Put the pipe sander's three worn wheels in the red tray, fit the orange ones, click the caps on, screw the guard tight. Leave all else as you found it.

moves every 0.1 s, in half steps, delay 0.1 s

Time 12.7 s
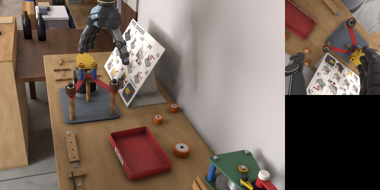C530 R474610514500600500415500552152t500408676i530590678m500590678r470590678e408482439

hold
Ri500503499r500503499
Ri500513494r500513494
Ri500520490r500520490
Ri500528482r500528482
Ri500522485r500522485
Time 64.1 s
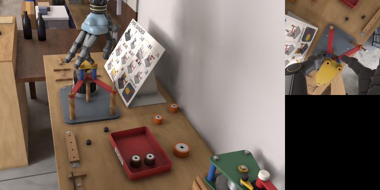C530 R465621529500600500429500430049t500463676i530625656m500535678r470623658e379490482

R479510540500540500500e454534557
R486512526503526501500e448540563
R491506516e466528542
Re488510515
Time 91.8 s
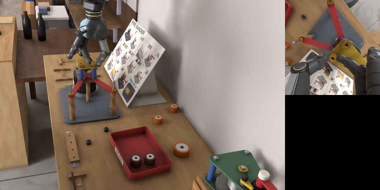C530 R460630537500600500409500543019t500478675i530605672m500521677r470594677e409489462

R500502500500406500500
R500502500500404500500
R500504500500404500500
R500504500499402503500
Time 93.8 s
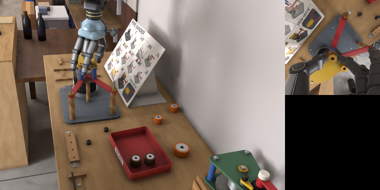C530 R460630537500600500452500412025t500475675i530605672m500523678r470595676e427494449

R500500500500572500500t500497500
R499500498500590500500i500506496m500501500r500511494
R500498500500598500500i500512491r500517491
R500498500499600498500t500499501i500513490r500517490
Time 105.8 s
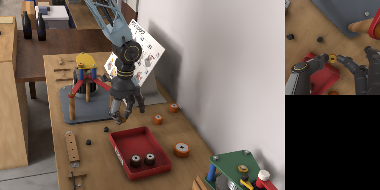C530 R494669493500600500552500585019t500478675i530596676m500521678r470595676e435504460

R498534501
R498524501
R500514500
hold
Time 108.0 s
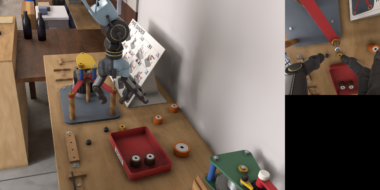C530 R483651503500600500600500505045t500465676i530620661m500533678r470621660e415496470

R467458529500588500500i500505496
R467460529500586500500i500502498
R468462531500584500500r500503497
R468464528500584500500i500501499
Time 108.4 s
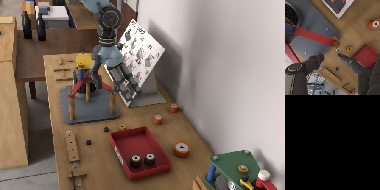C530 R476643509500600500583500445045t500465676i530623658m500533678r470621660e402492475

R468466528500584500500
R468466528500582500500i500503497
R468466531500582500500r500503497
R465466530500584500500
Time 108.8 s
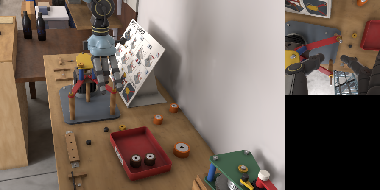C530 R469636514500600501537500407045t500465676i530623659m500533678r470620661e391491478

R464466533500584500500i500503497
R463466534500582500500r500503497
R463466534500582500500
R460466534500580500500r500503497
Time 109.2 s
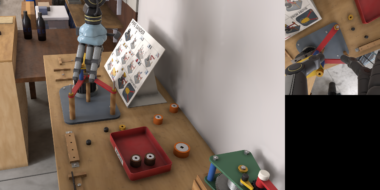C530 R461628521500600501478501402045t500465676i530622659m500533678r470619662e379490481

R455468537500580500500r500503497
R453468541500578500500r500503497
R454482540500570500500
R463500534501558502500r500505496e440530547
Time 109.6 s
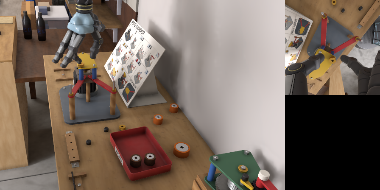C530 R452622529501600501429501430045t500465676i530622659m500533678r470616664e366490484

R477510523501538502500e449534550
hold
Rr500505496
R502498496500500500500r500505496
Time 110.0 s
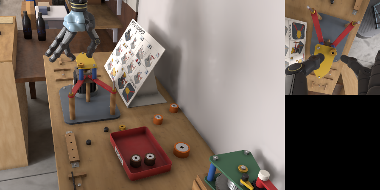C530 R448623533500600501414500448045t500465676i530622659m500533678r470621661e357495491

hold
hold
R502502499i500503498m500499500
R500516500t500504500m500496500e495514518
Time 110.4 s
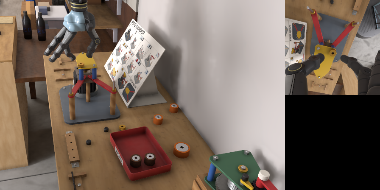C530 R448623533500600500414500448045t500465676i530622659m500533678r470624657e357495491

R496530501t500505500m500495500e493520526
R496540501t500505500m500495500
R499536498t500505500m500495500
R501524497t500505500m500495500
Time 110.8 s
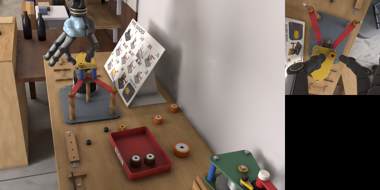C530 R447629533500600500414500448035t500469676i530624657m500528678r470625657e356498495

Rt500505500m500495500
Rt500505500m500495500
R502498499t500505500m500495500
Rt500505500m500495500
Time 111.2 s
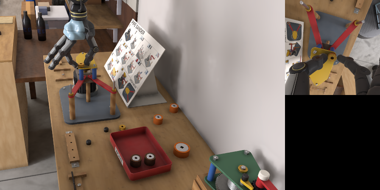C530 R447631533500600500414500448025t500475676i530625657m500522678r470625657e357499497

Rt500501500m500498500
Rt500507497i500497503m500487495r500496503
R500500500500496500500t500515494i500493506m500475489r500493506
R500500500500476500500t500521491i500493506m500468484r500493506
R500500500500452500500t500520492i500492506r500492506
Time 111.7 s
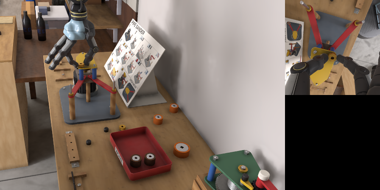C530 R447631533500600500415500447021t500477676i530622659m500520678r470621660e357499496

R500500500498426501500t500520492i500492506r500492506
R500500500498408501500i500492506m500469486r500492506
R500500500498398501500i500492505r500492505
R500498500500396500500i500492505r500492505
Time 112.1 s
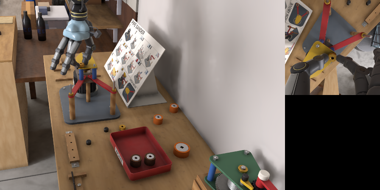C530 R447631533500600500449500414019t500478675i530613666m500520677r470612667e363495491

R500500500500398500500i500492505r500492505
R499500498501400502500i500492505r500492505
R500500500498402501500i500492504r500493504
R500500500498402501500
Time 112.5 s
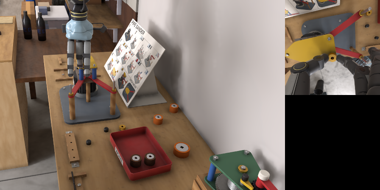C530 R447631533500600500521500402019t500478675i530603672m500520678r470603673e371490484

R499500498500402500500
R499502498501402502500i500496502r500498501
R499500498500400500500
R500502500498402501500
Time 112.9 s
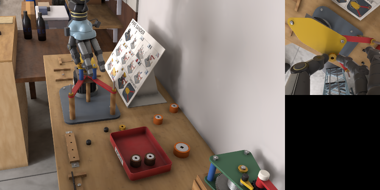C530 R447631533500600500579500439019t500478675i530597675m500520678r470599675e377488478

R499502498498404501500
R499502498500406500500
R499502498500406500500e518496483
R499502498498404501500
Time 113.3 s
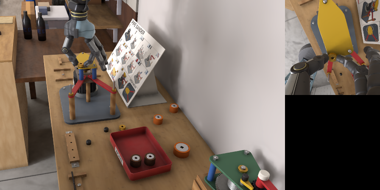C530 R447630533500600500600500505019t500478675i530594677m500520678r470598676e383486473

R500502500498404501500
R501502497501406502500
R499502498501406502500
R500502500498406501500
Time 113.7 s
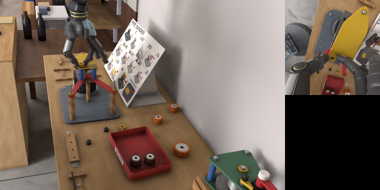C530 R447630533500600500574500567019t500478675i530594677m500520678r470598676e387486470

R500502500498406501500
R500502500500406500500
R499502498500406500500
R499502498500406500500
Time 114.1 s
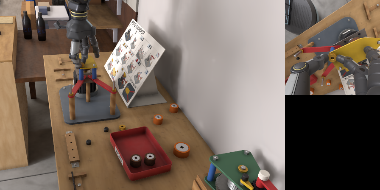C530 R447630533500600500515500599019t500478675i530594677m500520678r470598676e392485466

R500502500498406501500
R500502500499406503500
R500504500499404503500
R500504500500404500500e515500490
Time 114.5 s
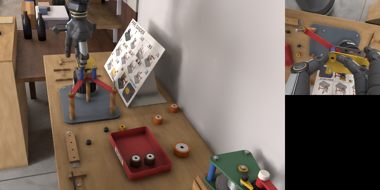C530 R447630533500600500449500586019t500478675i530594677m500520678r470598676e396485463

R500502500500406500500
R500502500500406500500
R500504500501406502500
R500504500501406502500
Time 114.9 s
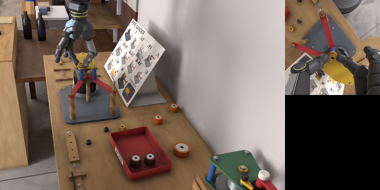C530 R447630533500600500406500534019t500478675i530594677m500520678r470598676e399485460

R500504500500406500500
R498502501500406500500
R498502501500406500500
R500504500498404501500
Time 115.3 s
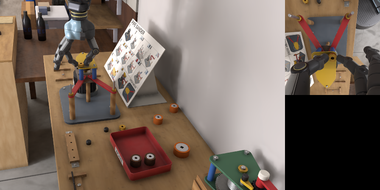C530 R447630533500600500405501467019t500478675i530594677m500520678r470598676e404485457

R500504500498412501500
R498504501501440502500
R497504499501464502500
R497504499500476500500e518504491
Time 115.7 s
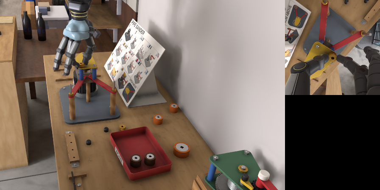C530 R447630533500600500440500420019t500478675i530594677m500520678r470598676e409486454

R497504499500478500500e533510481
R497504499500482500500e539512476
hold
R498504501
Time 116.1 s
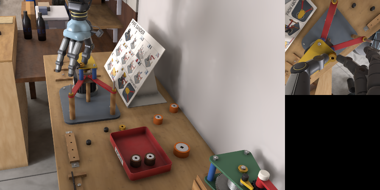C530 R447630533501600500454501411019t500478675i530594677m500520678r470598676e414487450

hold
hold
R497504499499496503500t500512496m500480492e514504496
R497504499499494503500t500502499m500496499e522508490
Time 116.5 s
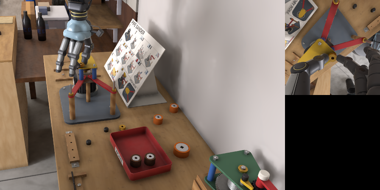C530 R447630533501600500455501411019t500478675i530594677m500520678r470598676e415488450

R500504500500496500500t500499500m500501500e516506492
hold
R497504499500500500500
R498504501500504500500t500499500m500501500
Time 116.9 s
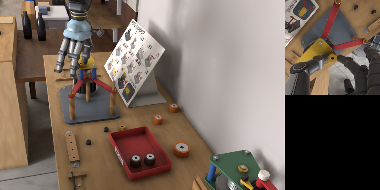C530 R447630533501600500459500409023t500476675i530594677m500522678r470598676e417488448

R500500500500524500500t500496500m500504500e503500501
R500500500500548500500t500495500
R500500500500574500500
R500500500500590500500t500498500i500513493m500502500r500511494
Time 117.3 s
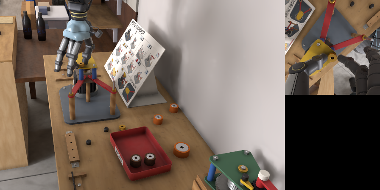C530 R447630533500600500444500417029t500473675i530594677m500525678r470598676e417488448

R500500500500596500500i500516491r500514492
R502500499500596500500i500517490r500515490
R500500500500596500500i500516489r500513491
R500498500500596500500i500512491r500511491
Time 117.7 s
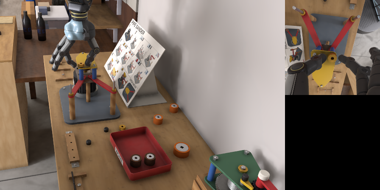C530 R447631533500600500405500469032t500471675i530608669m500527678r470610669e412487452

R500498500500596500500i500510493r500509493
R502500499500594500500i500506495r500506495
R499500498500594500500i500504497r500505496
R499500498499596498500i500502498
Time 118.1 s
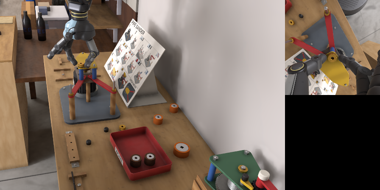C530 R447630533500600501407500537033t500471675i530622659m500527678r470622660e406486456

R500498500499596498500
R500500500500594500500i500501499
R500500500500594500500
R501500497500594500500
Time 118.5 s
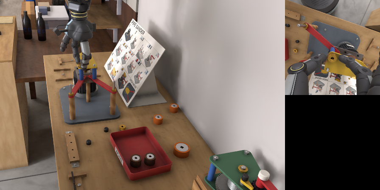C530 R447630533500600500452500588033t500471675i530624657m500527678r470625657e402485459

R500498500500594500500
R500500500500594500500
R500500500500596500500
R500500500500596500500
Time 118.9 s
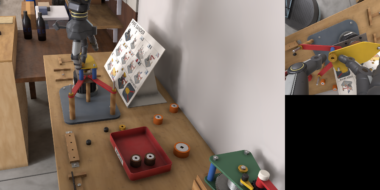C530 R447630533500600500519500598033t500471675i530625657m500527678r470625657e398485462

R500500500500594500500
R500500500499594498500
R500500500499594498500
R500498500500594500500
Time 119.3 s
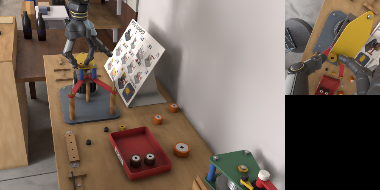C530 R447630533500600500577500564033t500471675i530625657m500527678r470625657e393485465

R500498500502594499500
R500500500502596499500
R500500500500596500500
R500500500500594500500
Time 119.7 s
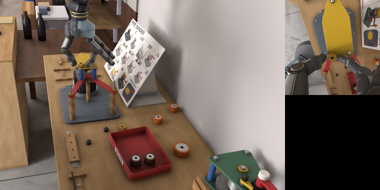C530 R447630533500600501600500500033t500471675i530625657m500527678r470625657e389485468

R500500500499594498500
R499500498499594498500
R500500500500594500500
R502500499500594500500
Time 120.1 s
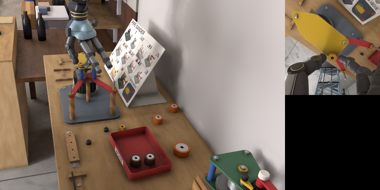C530 R447630533500600500577500437033t500471675i530625657m500527678r470625657e384486472

R500500500500596500500
R498498501499596498500
R500498500499596498500
R502500499502596499500
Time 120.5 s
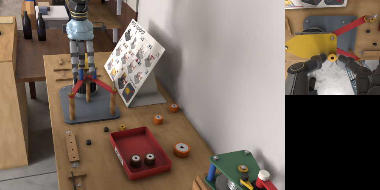C530 R447630533500600500519500402033t500471675i530625657m500527678r470625657e379487476

R500500500502598499500
R500500500500598500500
R501500502500598500500
R500500500500582500500e466518532
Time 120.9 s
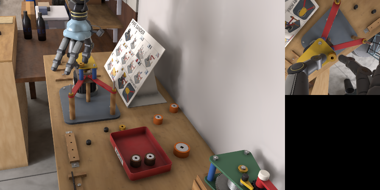C530 R447630533500600501451500413033t500471675i530625657m500527678r470625657e373489481

R499500498500562500500e454524540
R500498500499542498500e454526543
hold
hold
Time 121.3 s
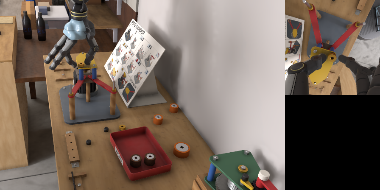C530 R447630533500600500416500446033t500471675i530625657m500527678r470625657e365493488

R501500497500500500500
R500500500
hold
hold
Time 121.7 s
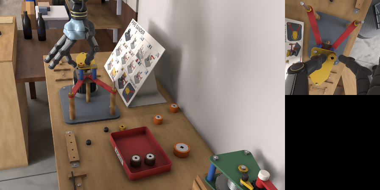C530 R447630533500600500414500448033t500471675i530625657m500527678r470625657e364494489

R502502499500496500500m500498500e494504506
R500502500500492500500t500504501m500495500e492508510
Rm500495500e493506507
Rt500504500m500495500
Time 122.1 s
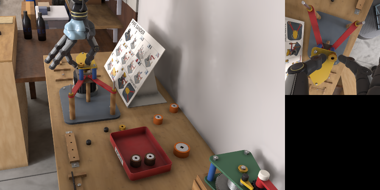C530 R447631533500600500416500446031t500472676i530625657m500525678r470625657e363495490

Rt500505500m500495500
R499500498500496500500t500503499m500496499
R500500500500476500500t500509497i500496504m500487495r500498502e500500500
R500500500500452500500t500516494i500493506m500476489r500494505
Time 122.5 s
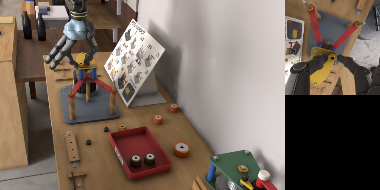C530 R447631533500600500417500445023t500476676i530625657m500522679r470625657e363495490

R500500500500426500500t500520491i500493506m500469485r500491507
R502500499500408500500i500492506m500470486r500492507
R500500500498400501500t500520492i500492506m500470486r500492506
R500498500498400501500i500492506r500492506
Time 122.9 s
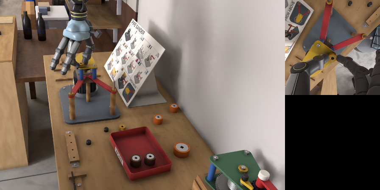C530 R447631533500600500452500412020t500478675i530618663m500520677r470617664e367492487

R500498500501402502500i500492505r500492505
R499500498501402502500i500492505r500492505
R499500498500402500500i500492505r500493504
R499500498500402500500i500492505r500493504
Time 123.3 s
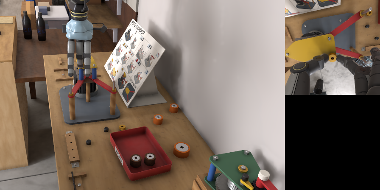C530 R447631533500600500522500402019t500478675i530607670m500520677r470607670e374489480

R499500498500402500500
R500500500498402501500r500495502
R499500498498402501500
R499500498501402502500r500496501
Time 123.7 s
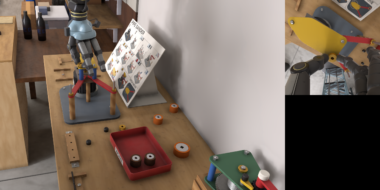C530 R447630533500600500580500440019t500478675i530600674m500520677r470600674e380487475

R499500498501404502500r500496502
R499500498500406500500
R500500500498406501500
R500500500498406501500
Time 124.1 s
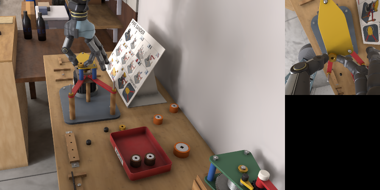C530 R447630533500600500600500506019t500478675i530600675m500520677r470596676e385486471

R500502500500406500500
R499500498500406500500e516498487
R501500497501406502500
R500502500498406501500
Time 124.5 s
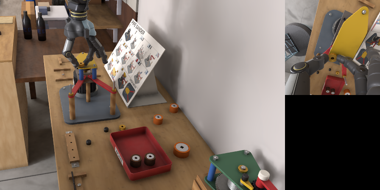C530 R447630533501600500574499567019t500478675i530600675m500520677r470595676e389485468

R500500500500406500500
R500502500498406501500
R500502500498406501500
R500502500500406500500
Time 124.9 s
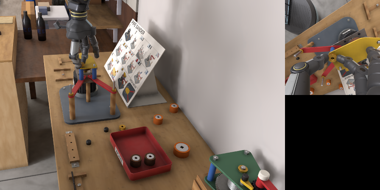C530 R447630533500600500515500599019t500478675i530600675m500520677r470595676e393485465

R500500500501406502500
R500502500499406503500
R500502500498406501500
R500502500500406500500
